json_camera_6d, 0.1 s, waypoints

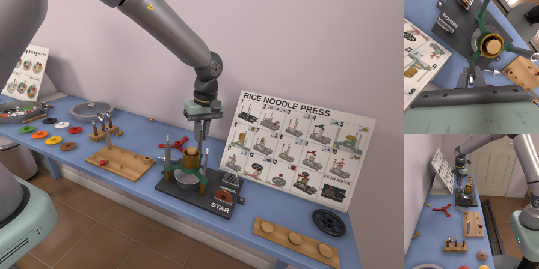R -4 7 654, -9 85 51, -92 12 -37, 15. Base. Camera 490, 9 -85 -51
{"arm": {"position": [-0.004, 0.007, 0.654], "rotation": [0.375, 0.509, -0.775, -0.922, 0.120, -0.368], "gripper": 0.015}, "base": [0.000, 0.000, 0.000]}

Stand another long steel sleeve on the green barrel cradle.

{"arm": {"position": [-0.004, 0.011, 0.656], "rotation": [0.375, 0.510, -0.774, -0.922, 0.117, -0.369], "gripper": 0.028}, "base": [0.000, 0.000, 0.000]}
